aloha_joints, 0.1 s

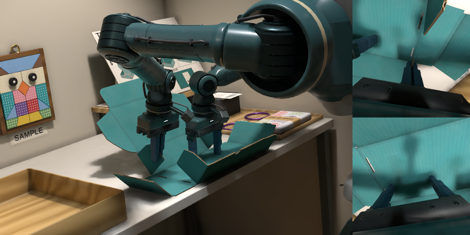R joints 75 21 -94 85 72 -78 67, 493 -60 795, 9 0 -100, 1 100 0, 92. L joints 100 21 -122 90 87 -58 70, 524 98 841, 22 1 -97, 1 100 1, 3. Torso joints 363. Base. Camera -504 1079 1273, 67 -70 -23, -74 -67 -12
[1.743, 0.374, -2.124, 1.573, 1.510, -1.009, 1.216, 0.03, 1.306, 0.365, -1.638, 1.482, 1.251, -1.354, 1.172, 0.84, 0.363, 0.000, 0.000, 0.000]

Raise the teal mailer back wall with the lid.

[1.719, 0.383, -2.121, 1.604, 1.538, -1.005, 1.205, 0.03, 1.278, 0.362, -1.652, 1.458, 1.230, -1.317, 1.174, 0.84, 0.363, 0.000, 0.000, 0.000]
